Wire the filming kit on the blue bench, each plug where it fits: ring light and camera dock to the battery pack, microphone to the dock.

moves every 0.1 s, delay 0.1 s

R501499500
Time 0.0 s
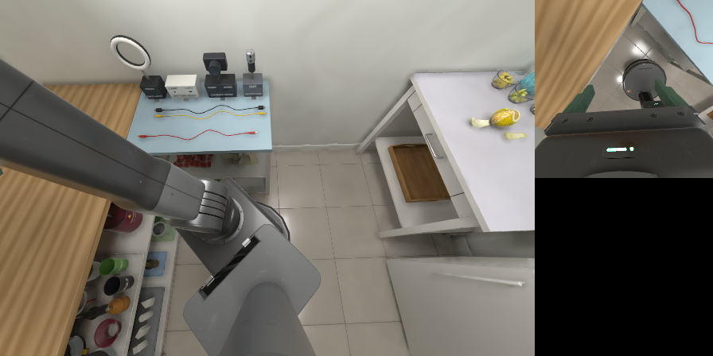C567 R349598307500600500571500571110e431505281

B500505500
R501500500 B499518500
B498533500
B498545500
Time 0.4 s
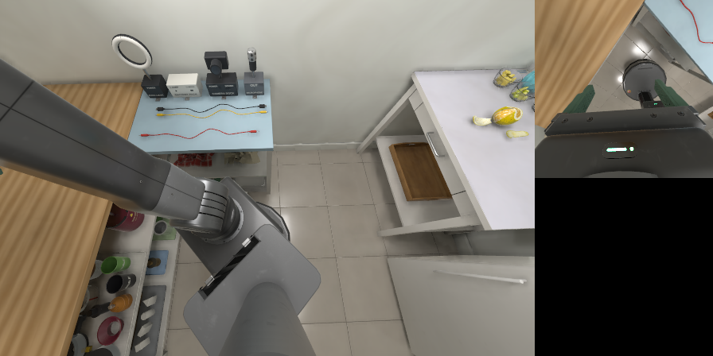C568 R349598307500600500570500571110e431505282

B498549500
B498546500
B498537500
B498522500
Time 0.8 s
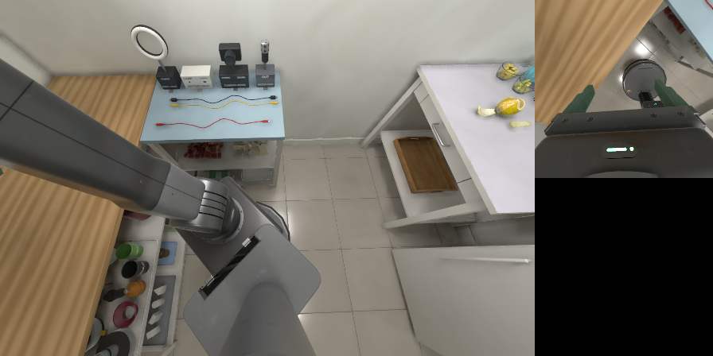C567 R349599308500600500570500571110e433505283

hold
hold
hold
hold
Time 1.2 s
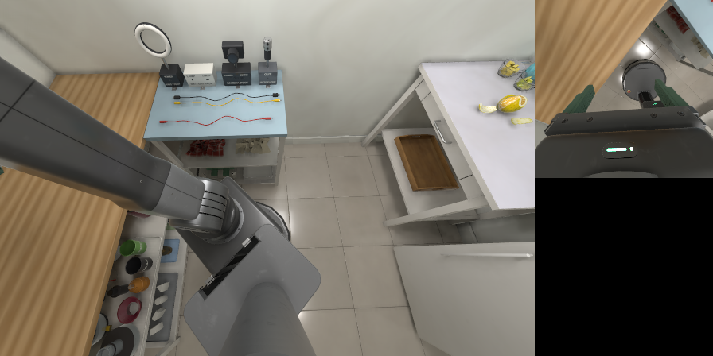C567 R349598308500600500571500571110e431505281

hold
hold
hold
R504507515501498502500
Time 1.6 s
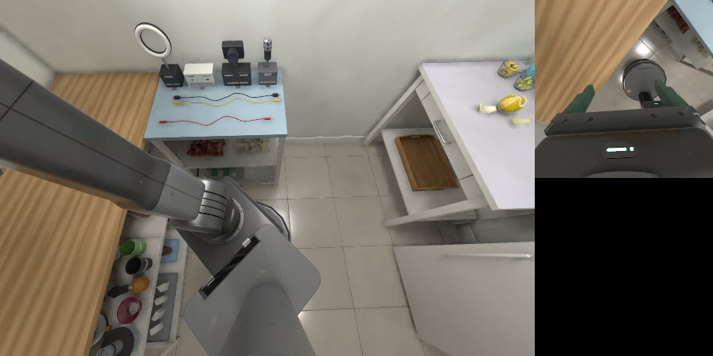C567 R349598307500600500570500571110e431505281

R507516531503497504500
R509521541504496506500
R510523545505495507500
R510524548505494507500
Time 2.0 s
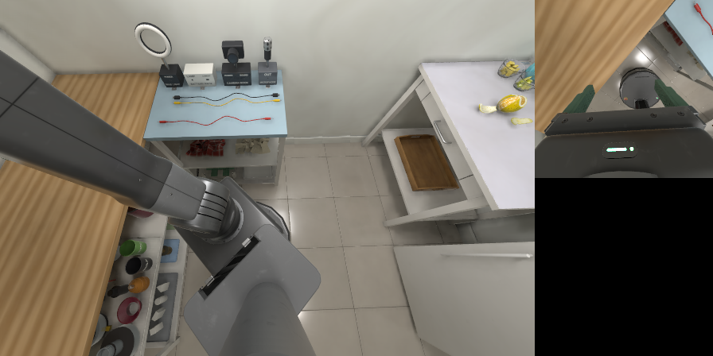C567 R352606321493600504567501575110e431505284

R510524548505494507500
R510524548506495507500
R510524548506495508500
R510524548506495508500
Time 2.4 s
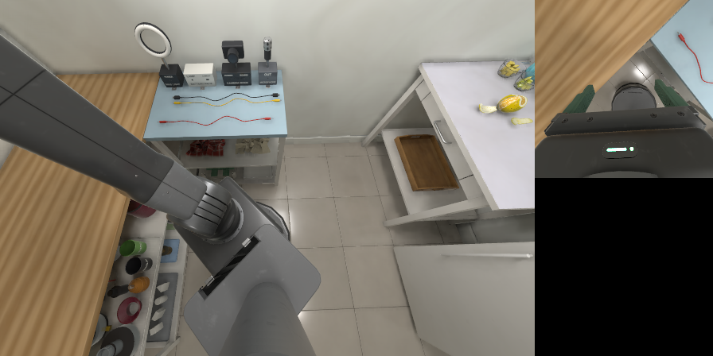C567 R356617342483598510560502580110e428507290

R511525548505495507500
R510524547505494507500
R510524547506495507500
R510524547506495507500
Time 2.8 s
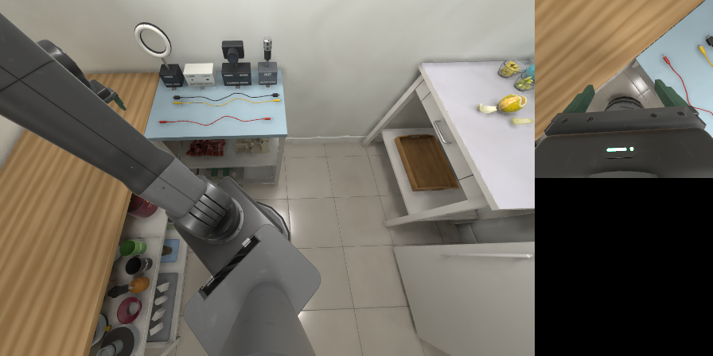C567 R360628363471594515552503585110e424510300

R509523546505495507500
R509520542505495506500
R508517535505496505500
R506512523503498504500
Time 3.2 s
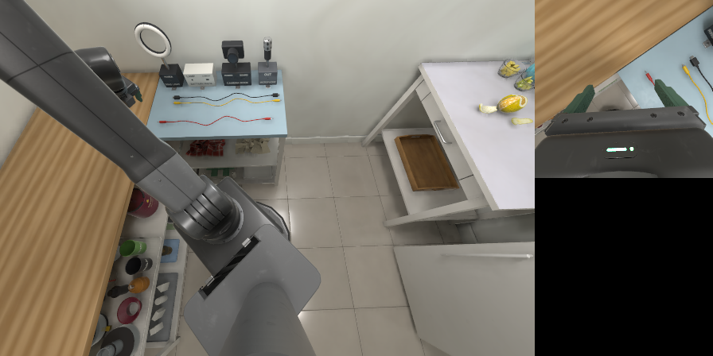C567 R364638382461590519546501589110e419516314

R504506513502499502500
R502502506501499501500
hold
hold
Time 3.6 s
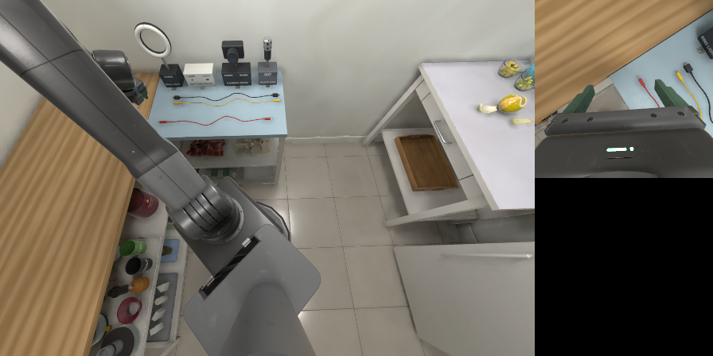C567 R365641387458588520544500590110e419518321

R500499499
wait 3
R501499498
hold
hold
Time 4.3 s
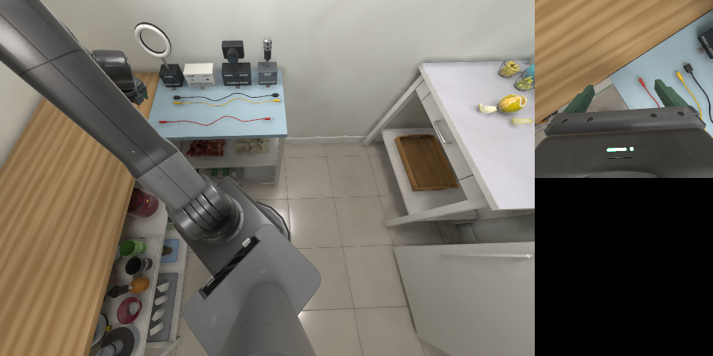C567 R365641387458588520544500590110e419518321

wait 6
R503506511500497500490
R507514524500493500476
R510520533500490500500
R511521537500489500462
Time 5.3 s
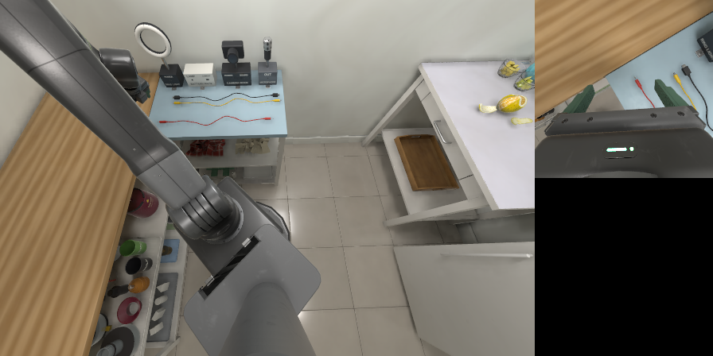C567 R367644393457588518539500592110e418521326

R511522539500489500500
R512523539500489501476
R512523539500488501500
R512522539501488500486
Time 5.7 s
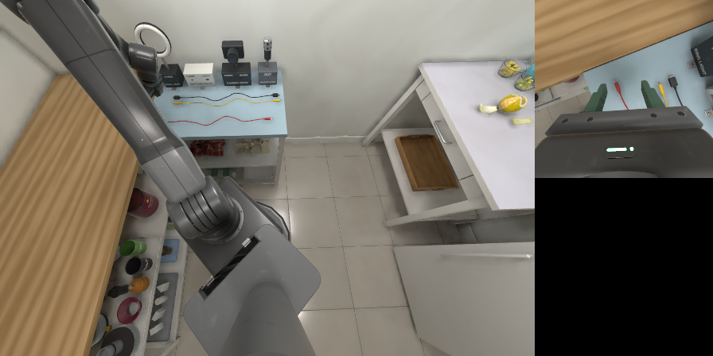C567 R371654409454588510523501597058e418533343

R511522538501489500500
R511522537500490500491
R509519532500491500500
R507515525501492500497
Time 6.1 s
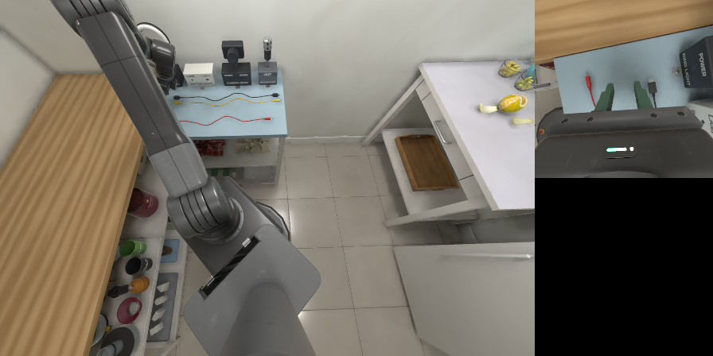C568 R376664427453588502506501600035e420548358

R505509517501495500500
R503505509500497500500
R502502504
hold
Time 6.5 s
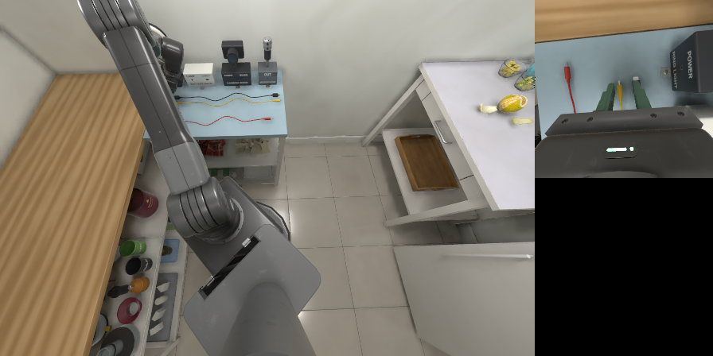C568 R379669435453588498496501600032e421558365

hold
hold
hold
R499502504501505500500
R497506508501511500503
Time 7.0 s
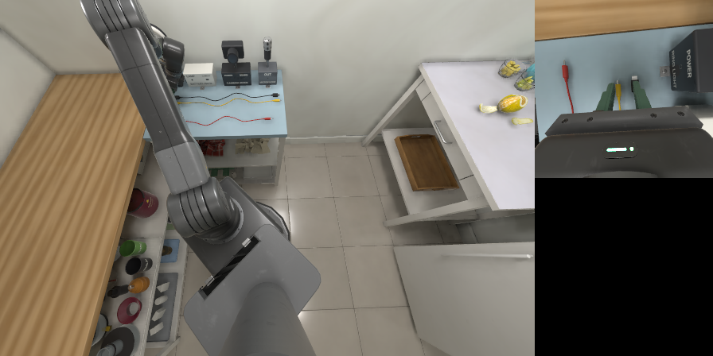C568 R379670435453588498496501600032e421558365

R496509511500514500500
R497511512500515500500
R498517510500513500500
R498521506500509500500
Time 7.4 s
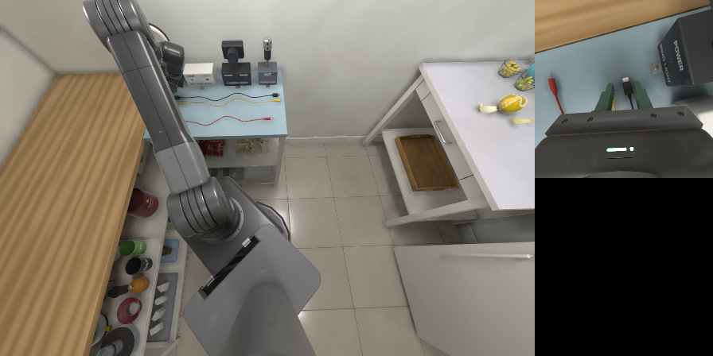C568 R378674440454588507516500599035e420561366

R498518502501504500500
R499512499
R500508499500500500465
hold
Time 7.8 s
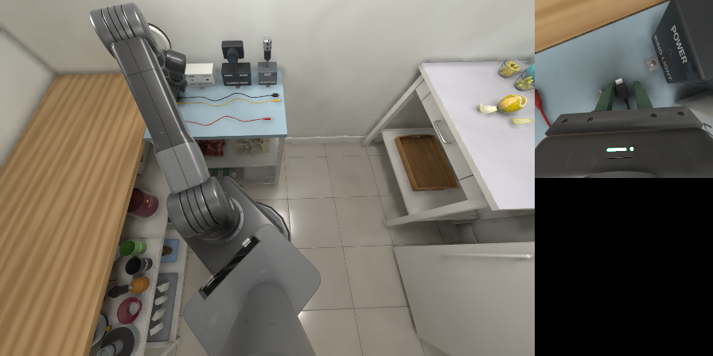C567 R377680443454588511524500597035e418565368

hold
hold
hold
R500508498500500500500
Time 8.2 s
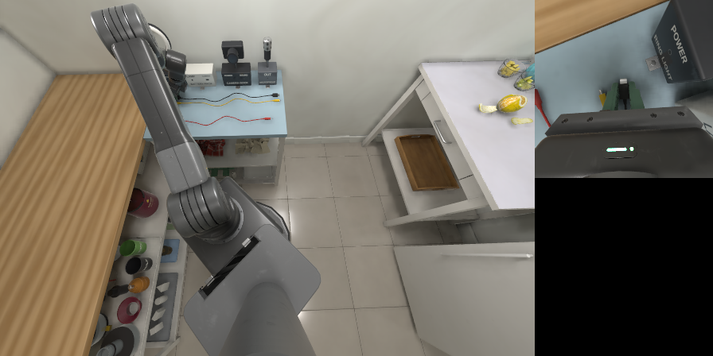C567 R377680443454588511524500597017e418566369

hold
hold
R501498498500505499500
R503488498500511499500
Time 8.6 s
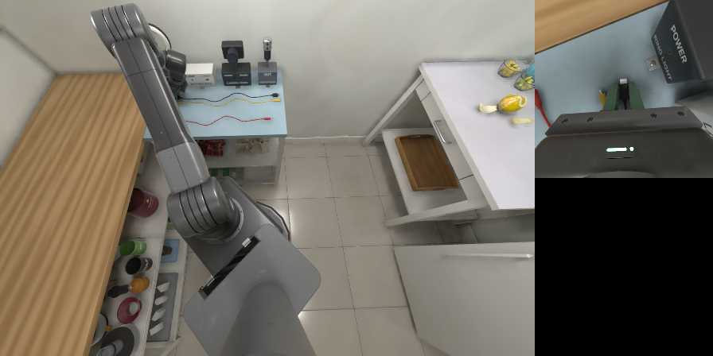C567 R377680443454588511524500597017e418565368

R508478497500515500500
R513475494500517500500
R516478493500518500500
R517481493500518500500
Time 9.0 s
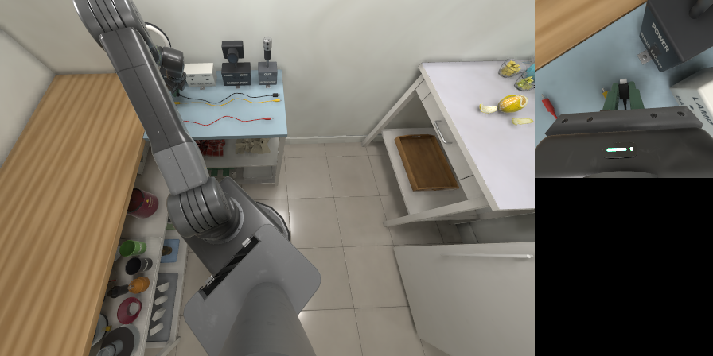C568 R381673442458588521544500590017e419556363

R519484494500518500500
R521487495500518500500
R523491496500518500500
R524494496500518499500
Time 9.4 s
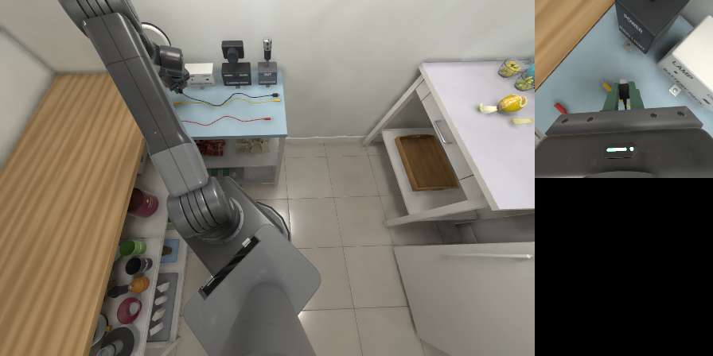C568 R389666439464588531567501574017e422547357

R525498497500518499500
R526499498500518499500
R528501498500518500500
R528502498501518500500
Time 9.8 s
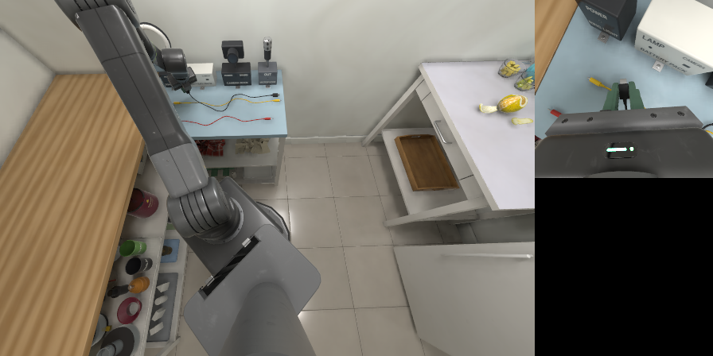C568 R400665439475588539585500553017e423543355

R527503499501518500500
R526505500500518500500
R525507503500518500500
R522507506501517500500
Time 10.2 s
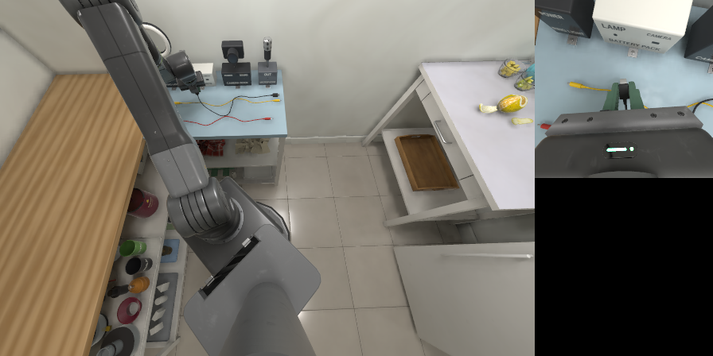C568 R412667438486588545596500529017e425542355

R515506511501514500500
R509504515500510500500
R504502515500507500500
R501500511500505500500
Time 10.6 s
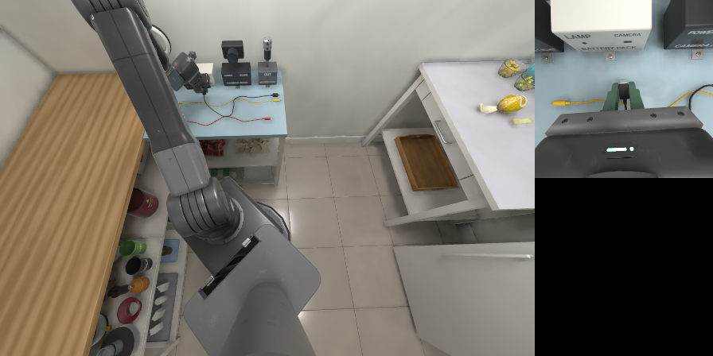C568 R419670443496588547600500508017e427546359

R500499506
hold
hold
hold
